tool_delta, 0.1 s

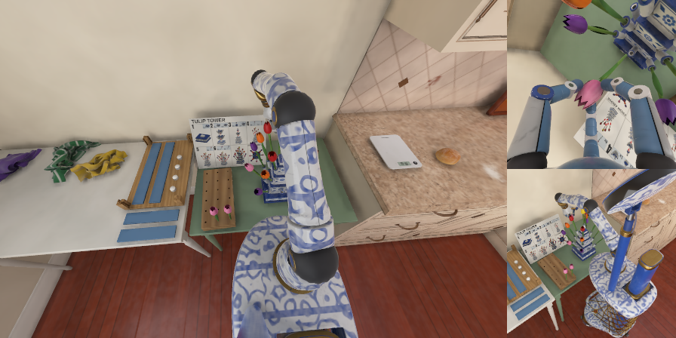R 126 564 636, 39 92 3, -89 39 -23, 31, tips 0 -23 146, 21 13 146, -20 10 146. Base. Camera 866, 0 82 57, 100 0 0

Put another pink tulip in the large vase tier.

R503504505500500500485t499505498i495497498m506495497 B500500500
